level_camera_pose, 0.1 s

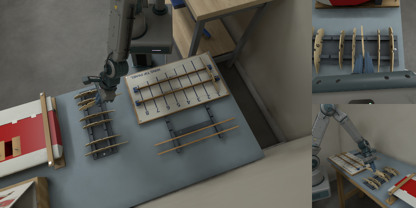R -263 774 324, -52 82 -24, -41 0 91, 2. Base. Camera 853, -1 93 37, 100 1 0
R434694331448582476459500591002 B500500500

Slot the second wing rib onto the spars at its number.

R447692335453582468444500583000
